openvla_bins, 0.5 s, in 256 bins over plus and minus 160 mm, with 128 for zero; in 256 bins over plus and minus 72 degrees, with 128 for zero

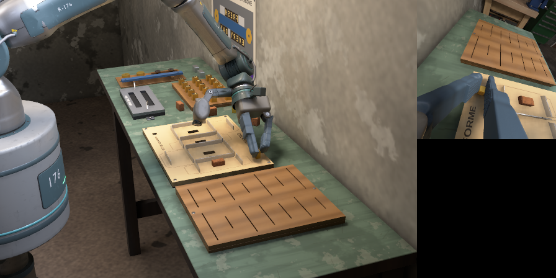R 121 29 1424, 18 89 -42, -97 9 -24, 10. Base. Camera 651, -3 -91 -42

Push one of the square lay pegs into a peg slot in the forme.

127 132 129 128 128 128 0 128 128 128
